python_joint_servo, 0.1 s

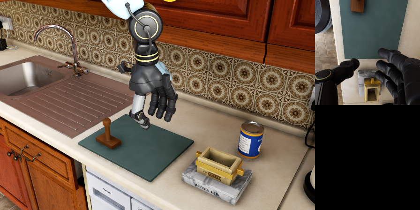R joints -18 35 -20 108 24 35 -42, 719 35 985, 9 4 -99, 91 41 10, 38, tips 0 -31 175, 30 31 178, 0 31 177, -30 31 177. Torso joints 564. Camera 379 -628 1428, 42 78 -48, 88 -47 0
arm.servo_j([-0.313, 0.619, -0.356, 1.882, 0.425, 0.618, -0.739])
arm.gripper.move(0.038)
arm.move_thumb(0.000, -0.031, 0.175)
arm.move_index(0.030, 0.031, 0.178)
arm.move_middle(0.000, 0.031, 0.177)
arm.move_ring(-0.030, 0.031, 0.177)
torso.move(0.564)

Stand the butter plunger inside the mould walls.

arm.servo_j([-0.374, 0.572, -0.339, 1.971, 0.440, 0.546, -0.690])
arm.gripper.move(0.041)
arm.move_thumb(0.000, -0.033, 0.176)
arm.move_middle(0.000, 0.031, 0.178)
arm.move_ring(-0.030, 0.032, 0.178)
